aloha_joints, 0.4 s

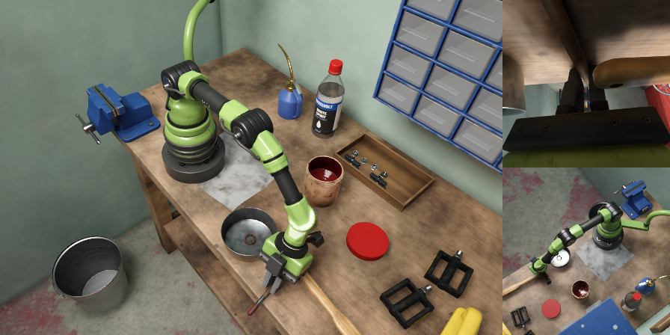R joints 45 79 56 -52 55 92, 248 -361 20, -27 -37 -89, 81 -58 -1, 11. Camera 233 -723 795, -6 67 -74, 100 10 0
[0.786, 1.373, 0.978, -0.909, 0.965, 1.606, 0.11]

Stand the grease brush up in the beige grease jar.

[0.772, 1.271, 1.063, -0.887, 0.989, 1.592, 0.00]
